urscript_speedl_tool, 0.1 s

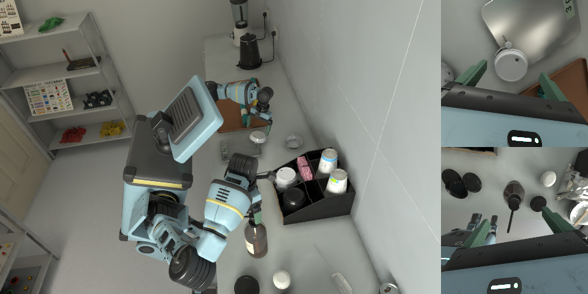R -29 857 579, 0 100 -1, 41 -1 -91, 110. L 44 1085 1232, -25 96 -13, -78 -13 61, 110. Base. Camera 1165, -10 69 72, 99 15 0

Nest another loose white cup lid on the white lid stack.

speedl(in_tool([0.000, 0.000, 0.000, 0.00, 0.00, 0.00]), a=5) # right
rq_move(1) # right
speedl(in_tool([0.000, 0.000, 0.000, 0.00, 0.00, 0.00]), a=5) # left
rq_move(0) # left
set_base([0.000, 0.000, 0.00])
